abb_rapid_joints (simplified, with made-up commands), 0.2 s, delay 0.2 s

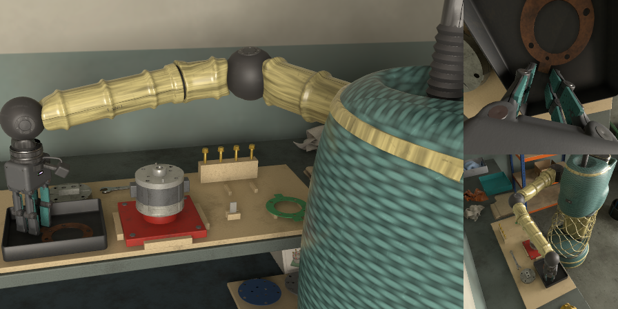R joints 94 4 80 74 97 81 -138, 792 217 35, 1 1 -100, -46 89 0, 29. Torso joints 551. Base. Camera -247 658 642, 66 -65 -38, -69 -72 3
MoveAbsJ [94.3,3.5,79.7,74.0,96.6,81.2,-137.6], v10, fine, tool0;
g_MoveTo 28.7;
Set_torso [551.1];
Set_base [0.0,0.0,0.0];

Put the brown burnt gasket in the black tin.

MoveAbsJ [95.1,3.6,80.2,74.2,97.1,81.8,-137.5], v80, fine, tool0;
g_MoveTo 28.8;
Set_base [0.1,0.0,0.0];
